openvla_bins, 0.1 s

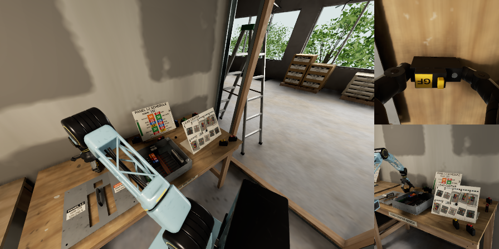R -680 310 949, -3 79 61, -52 -54 66, 69, tips 0 -48 175, 30 110 169, 0 44 178, -30 108 170. Base. Camera 836, 0 -83 -56

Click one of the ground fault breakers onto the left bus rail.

130 120 121 128 127 127 91 128 128 128 128 128 128 128 128 128 128 128 128 128 128 128
